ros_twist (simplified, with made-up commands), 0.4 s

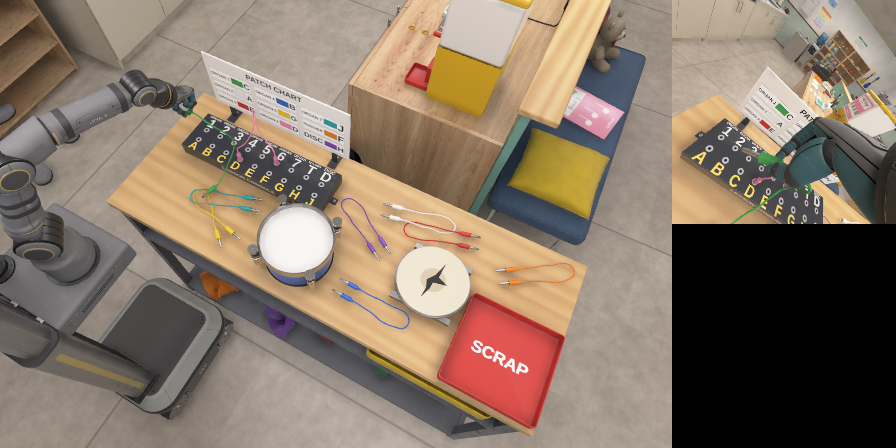R 525 -121 291, -1 3 -100, 100 -10 -2, 2, tips 15 29 104, 13 49 105, 5 38 53. Base. Camera -11 -874 1259, 39 22 -89, 48 -88 0

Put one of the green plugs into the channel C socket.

twist: {linear: {x: 0.072, y: -0.031, z: -0.122}, angular: {x: -0.63, y: 0.14, z: -0.32}}
gripper: {position: 0.000}
thumb: {thumb_x: 0.000, thumb_y: 0.000, thumb_z: 0.000}
index: {index_x: 0.000, index_y: 0.000, index_z: 0.000}
middle: {middle_x: 0.000, middle_y: 0.000, middle_z: 0.000}
cmd_vel: {linear: {x: 0.000, y: 0.000}, angular: {z: 0.000}}
